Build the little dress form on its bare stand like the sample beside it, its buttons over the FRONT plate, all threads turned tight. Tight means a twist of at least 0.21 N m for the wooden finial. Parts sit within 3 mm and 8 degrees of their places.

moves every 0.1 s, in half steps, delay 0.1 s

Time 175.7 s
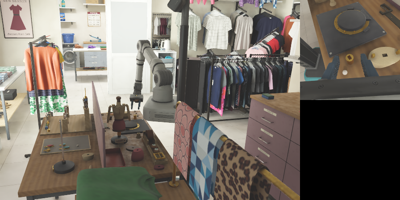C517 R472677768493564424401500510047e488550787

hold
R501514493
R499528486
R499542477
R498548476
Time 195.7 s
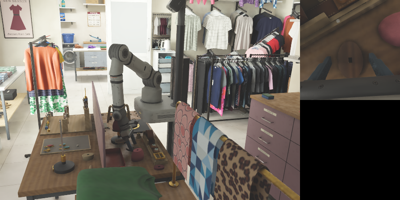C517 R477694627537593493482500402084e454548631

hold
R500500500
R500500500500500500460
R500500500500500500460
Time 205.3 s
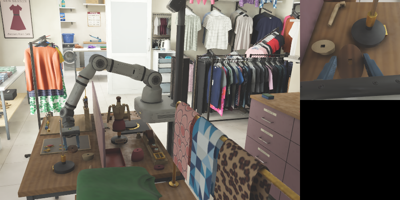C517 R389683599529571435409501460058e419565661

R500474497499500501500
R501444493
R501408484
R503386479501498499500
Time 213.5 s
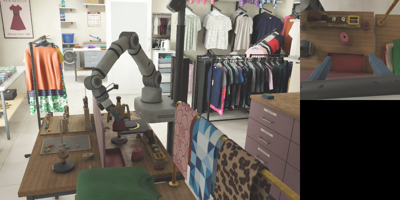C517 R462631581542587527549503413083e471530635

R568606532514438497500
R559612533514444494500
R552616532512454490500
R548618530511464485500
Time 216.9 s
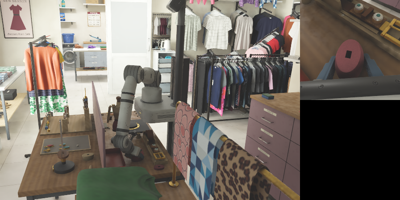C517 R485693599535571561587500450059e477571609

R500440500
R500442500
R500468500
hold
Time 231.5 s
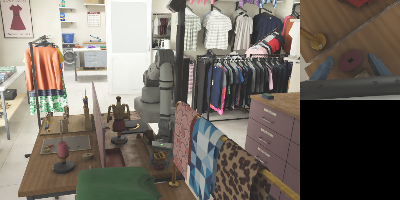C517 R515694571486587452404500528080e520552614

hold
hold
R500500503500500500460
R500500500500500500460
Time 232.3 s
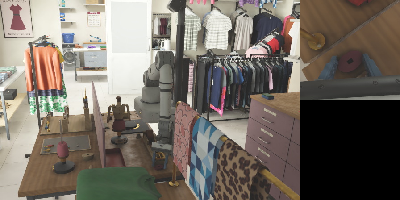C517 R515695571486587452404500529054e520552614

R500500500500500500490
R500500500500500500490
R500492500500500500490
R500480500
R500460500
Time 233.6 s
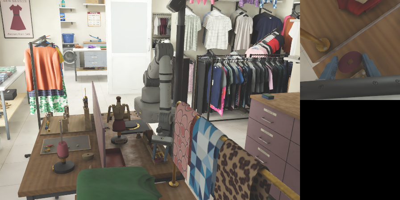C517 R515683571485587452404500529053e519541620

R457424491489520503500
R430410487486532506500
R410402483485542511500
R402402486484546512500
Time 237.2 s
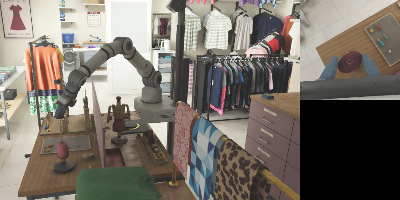C517 R383621570451587511520500598053e460537636

R501520501
R501520501
R500518500
R500514500
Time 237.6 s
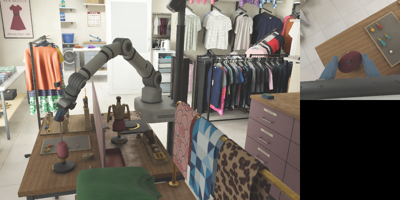C517 R383624570451587510520500598053e459538635

R500512500
hold
R500502500
hold
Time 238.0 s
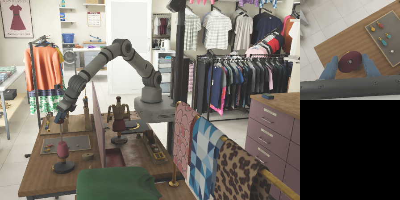C517 R383627570451587511520500598053e459539635

hold
R500514500
R500530500
R501548499
R501558499
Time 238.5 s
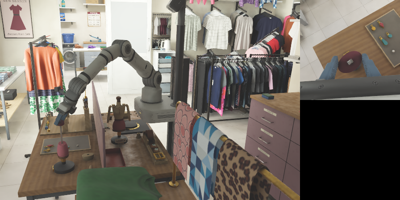C517 R383632570451586511520500598053e458541633

R501574499
R500586500
R500582500
R501568499
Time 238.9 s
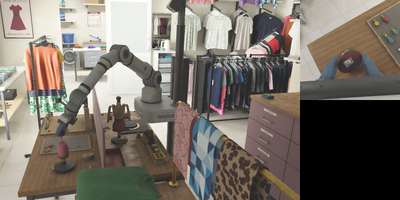C517 R383648570451587511520500598053e455549629

R501548499
R501534499
R501522499
R501514499
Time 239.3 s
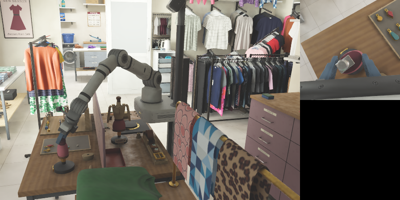C517 R383656570451586511520499598053e454553627

hold
hold
R501504499499500499515
hold
hold
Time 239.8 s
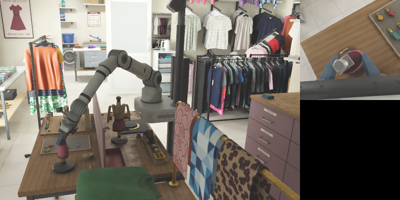C517 R383657570451586510520500598053e454553627

hold
hold
hold
hold
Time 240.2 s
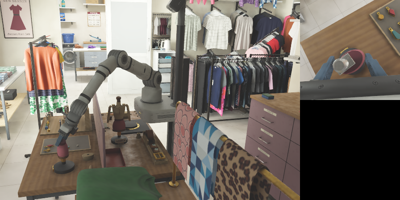C517 R383657570451587510520500598068e454554627

hold
R507478501
R515454498
R521422495499506501500
R520402493496514504500
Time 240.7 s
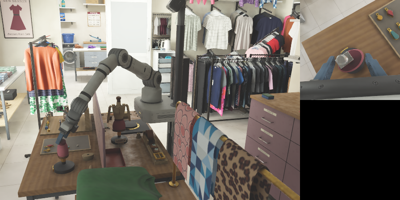C517 R385651569451587510521500598068e456548629

R501388499489534506500
R480392507478552507500
R470418518469566504500
R474452528466570499500
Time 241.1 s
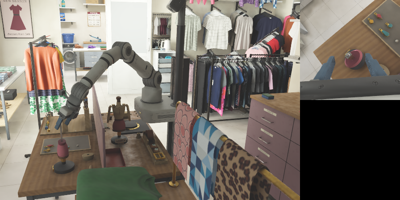C517 R384630570451586514546512588068e458541633

R487482535466572493500
R499504540467574489500
R513520542472576486500
R526528543478576483500
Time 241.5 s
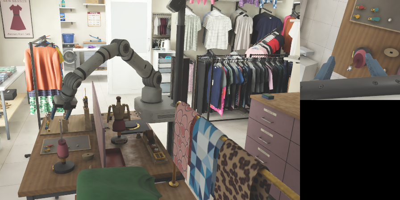C517 R382627577464592515584525548068e455539638

R540538542481576480500
R546544542485576478500
R550550540490576475500
R550556535493578475500
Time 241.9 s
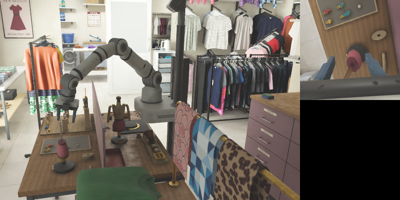C517 R390635586487598517599514494068e451539641

R548562530498578476500
R545564525500578476500
R542568519505576474500
R540570515507576474500
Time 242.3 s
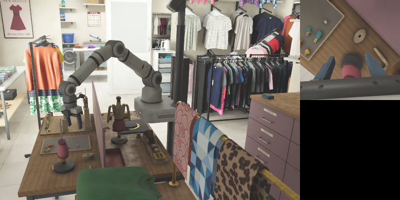C517 R400648592513598515581498442068e445544641

R537574513512576475500
R537576513515576475500
R534580510516572477500
R533580508516564477500
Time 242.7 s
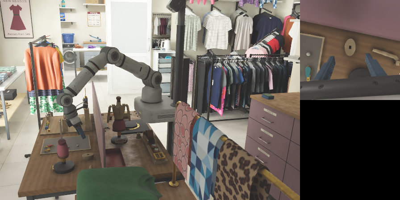C517 R407663594537592510538495408068e438555640

R524568506513546482500
R514552505508526488500
R507528501504510496500
hold
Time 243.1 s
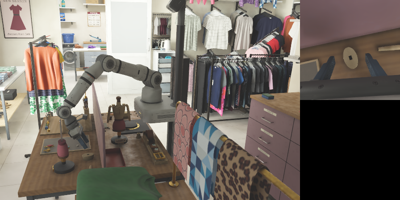C517 R412676596550587505510500401068e434564639

hold
hold
R501512501
R503526500
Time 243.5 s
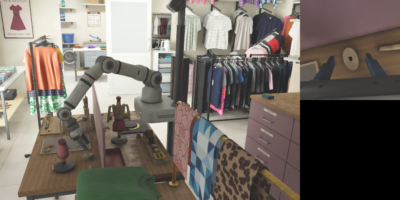C517 R412677595550587505510501400068e434565639

R504542501499498499500
R506548503
R506550503
R506544500
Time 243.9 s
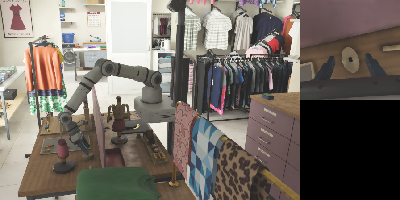C517 R413686596550586505511500401068e432571637

R504534498
R503522500
R501512501
hold
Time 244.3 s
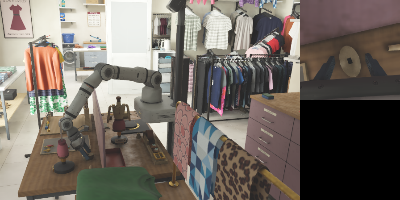C517 R413692596550586505511500401068e432575637

hold
R500498500501500501460
R500498500501500501460
R500498500500500500460
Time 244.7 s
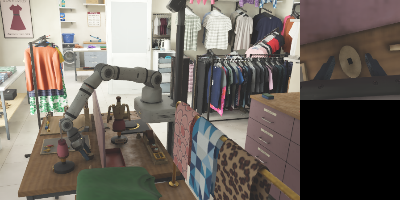C517 R413692596550587506511501401063e432575636

R500500500500500500460
R500500500500500500460
R501500501500500500460
R501498501500500500490
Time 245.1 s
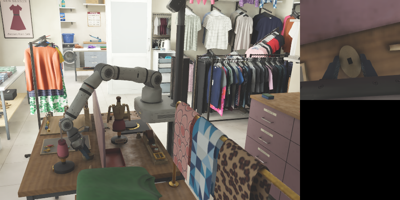C517 R413692596550587506511500401044e432575636

R500486500500500500490
R500470500500500500490
R500450500
R500438500
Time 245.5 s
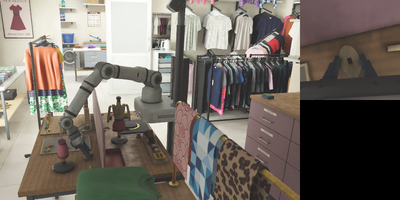C517 R413687596550587506511500401044e433571637

R500454500
hold
R500498500
hold
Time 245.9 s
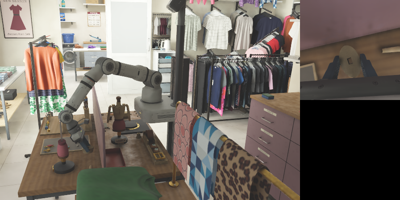C517 R413681596550587506511500401043e434566638

hold
hold
hold
R498476496499508501500
R494450492500520503500
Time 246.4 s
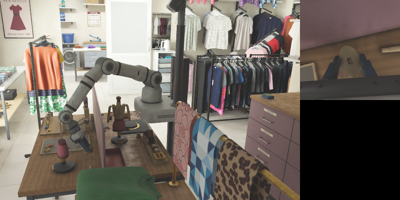C517 R413681596550587506510500401043e434565639

R484420485503540506500
R476406478503560506500
R469396472503574506500
R468394470504580504500
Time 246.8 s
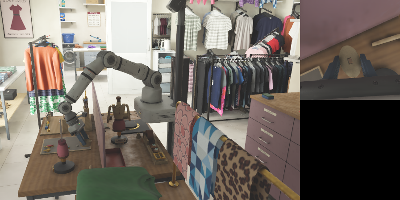C517 R410664592546589491478502403043e437550645

R465394468503580503500
R463394469500580503500
R461392472499580501500
R462388473496580502500
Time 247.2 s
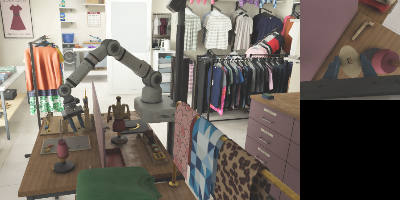C517 R402643585532590469428502431043e443535653

R464392475494578500500
R466400477492570500500
R472420483490556499500
R480444490493540499500
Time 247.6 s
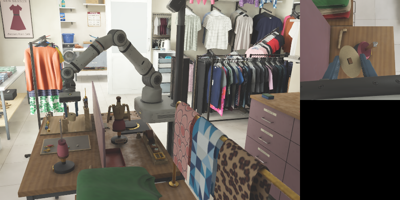C517 R395621580511588454403500476043e452523660

R490470493496520499500
R497490497
hold
R501502501500500500500
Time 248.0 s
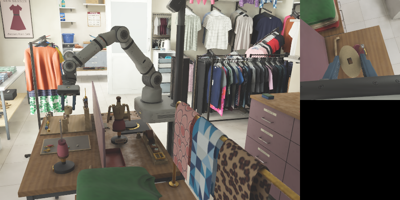C517 R393616579506586450401500489043e453522661

R501500501
R499500499
R490500488
R480500474
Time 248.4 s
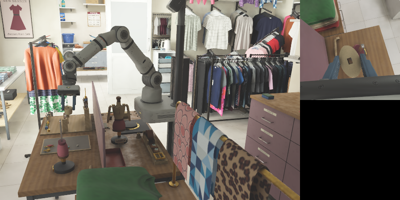C517 R393616579506587450401500489043e453522660

R471500460
R468504455
R471506460
R479508470
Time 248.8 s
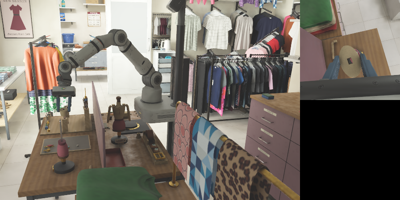C517 R387617571506587450401500489043e448529655

R489508485
R495512493
R499516499
R500520500
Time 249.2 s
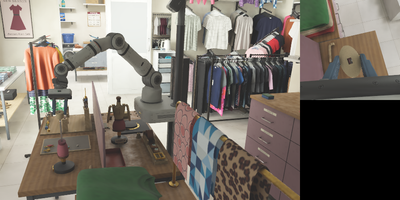C517 R385619568506587450401500489043e446532653

R501520501
R500516500
R500514500
R500512500
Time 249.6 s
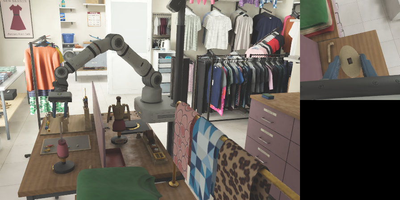C517 R385623568506587450401500489043e446533652

hold
hold
hold
R501510501
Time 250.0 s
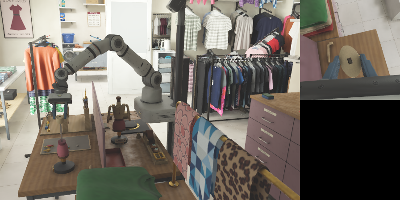C517 R385624568506587450401500489043e445534652

R501522501
R500534500
R500540500
R500562500
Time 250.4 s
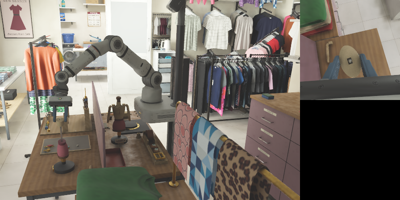C517 R385630568506587450401500489043e444536651

R500582500
R500584500
R500568500
R501548501
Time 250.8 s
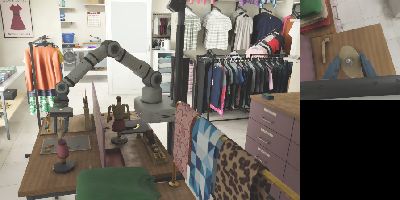C517 R385646568506586450401500489043e440543648

R501534501
R500520500
R500514500
hold
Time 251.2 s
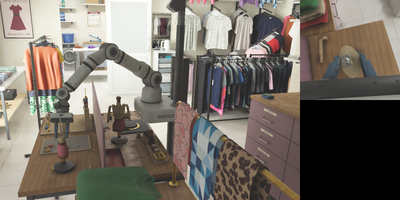C517 R385651568506586450401500489043e439546646

hold
R500504500500500500515
hold
hold
hold
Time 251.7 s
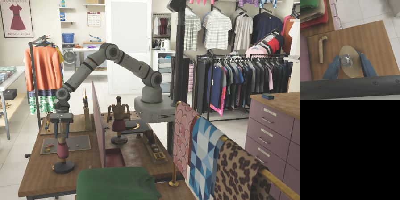C517 R385652568506586450401500489052e438546646

hold
hold
hold
hold
R500478508
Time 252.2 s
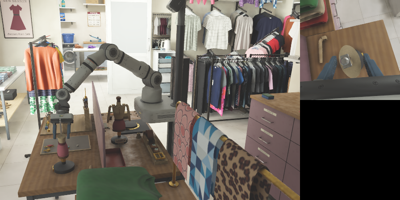C517 R385652568506586450401500489058e439546646

R499456516
R497428533500498503500
R502416551500494503500
R512416579501482501500
